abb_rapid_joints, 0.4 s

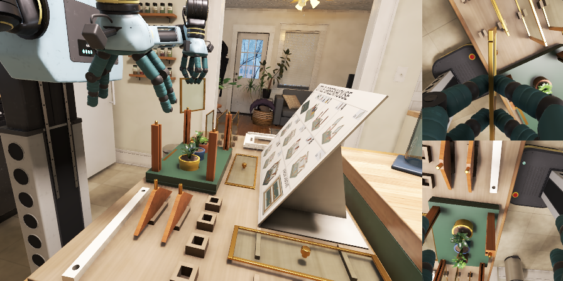R joints 105 78 -95 126 -70 86 40, 369 -233 237, -4 27 -96, -99 -15 0, 112, tips 19 -66 131, 19 66 131, -19 66 131, -19 -66 131. L joints 103 61 -86 130 -75 98 44, 351 188 257, -1 1 -100, 89 -45 -1, 0, tips 19 6 131, 19 -7 131, -19 -7 131, -19 6 130. Torso joints 724. Base. Camera 591 -596 295, -19 93 -30, 97 22 7
T_ROB_R: MoveAbsJ [105.1,77.8,-94.5,125.8,-69.5,86.3,39.9], vmax, fine, tool0;
T_ROB_R: g_MoveTo 111.7;
T_ROB_R: Set_thumb [18.7,-66.1,131.4];
T_ROB_R: Set_index [18.6,65.8,131.5];
T_ROB_R: Set_middle [-18.6,65.8,131.2];
T_ROB_R: Set_ring [-18.6,-65.9,131.3];
T_ROB_L: MoveAbsJ [102.8,60.5,-85.5,130.1,-74.9,98.3,44.0], vmax, fine, tool0;
T_ROB_L: g_MoveTo 0.0;
T_ROB_L: Set_thumb [18.6,5.8,130.7];
T_ROB_L: Set_index [18.6,-7.5,131.0];
T_ROB_L: Set_middle [-18.6,-7.0,130.9];
T_ROB_L: Set_ring [-18.6,6.4,130.1];
Set_torso [723.8];
Set_base [0.0,0.0,0.0];

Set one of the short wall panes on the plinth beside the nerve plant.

T_ROB_R: MoveAbsJ [104.6,85.1,-93.5,129.5,-72.7,82.4,58.6], vmax, fine, tool0;
T_ROB_R: Set_thumb [18.7,-66.6,131.4];
T_ROB_R: Set_index [18.6,66.2,131.5];
T_ROB_R: Set_middle [-18.6,66.2,131.3];
T_ROB_R: Set_ring [-18.6,-66.4,131.3];
T_ROB_L: MoveAbsJ [106.0,33.2,-81.6,113.2,-70.1,100.6,29.5], vmax, fine, tool0;
T_ROB_L: g_MoveTo 0.2;
T_ROB_L: Set_thumb [18.6,-18.9,114.5];
T_ROB_L: Set_index [18.6,28.4,103.8];
T_ROB_L: Set_middle [-18.6,28.6,103.7];
T_ROB_L: Set_ring [-18.6,-26.5,106.1];
Set_base [0.1,0.1,0.0];
